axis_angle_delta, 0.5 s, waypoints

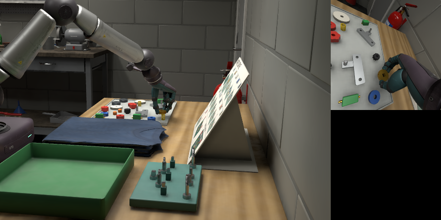R 549 420 42, 0 0 -100, 58 82 0, 31, tips 15 24 124, 24 70 125, 6 69 125, -9 40 60, -21 41 54. Base. Camera 735 -1097 412, -11 97 -24, 99 12 2

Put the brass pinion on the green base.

position: 1.0 -11.3 4.6; rotation: 0.00 0.00 -1.00 34.1; gripper: 1.5; thumb: 0.1 1.3 -0.3; index: -0.1 -0.7 -0.2; middle: 0.0 -0.7 -0.2; ring: 0.0 0.0 -0.3; little: 0.0 0.1 -0.3
base: 0.0 0.0 0.0
